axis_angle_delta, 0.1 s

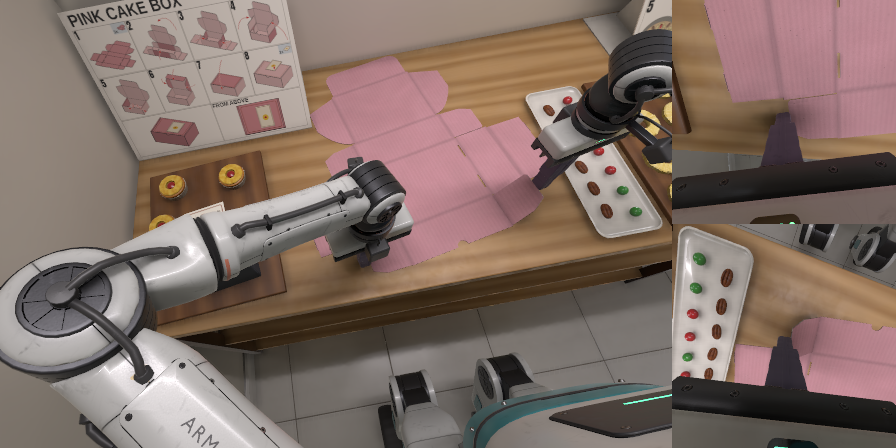R 468 -147 66, 1 -5 -100, -19 98 -5, 0. L 398 208 12, -1 5 -100, 19 -98 -5, 0. Base. Camera 209 248 627, 41 0 -91, -17 -98 -8

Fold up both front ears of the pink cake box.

right position: -0.6 3.2 0.5; rotation: 1.00 0.09 0.01 3.8; gripper: 0.0
left position: 0.1 -0.3 0.0; rotation: -0.98 -0.11 -0.17 0.6; gripper: 0.0
base: 0.0 0.0 0.0
